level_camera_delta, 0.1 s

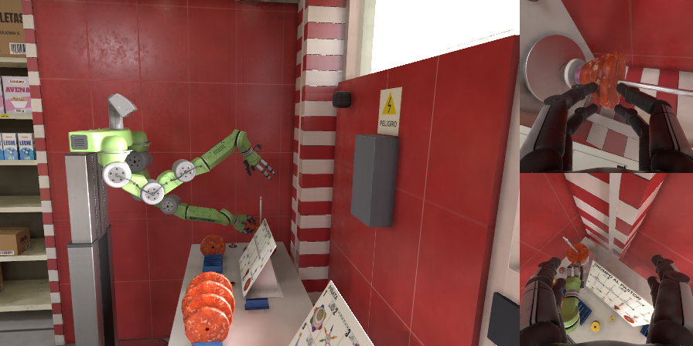R 11 310 1759, 45 77 46, 71 0 -70, 126, tips 18 -74 147, 18 74 147, -18 74 147, -18 -74 147. L -45 670 1951, 57 43 70, 27 -90 33, 25, tips 19 21 146, 18 -20 147, -18 -21 147, -18 21 147. Base. Camera 864, 0 17 98, 100 -1 0

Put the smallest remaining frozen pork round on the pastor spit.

R499500500t500500500i500500500m500500500r500500500 L493493491500500500501t500500500i500500500m500500500r500500500 B500500500
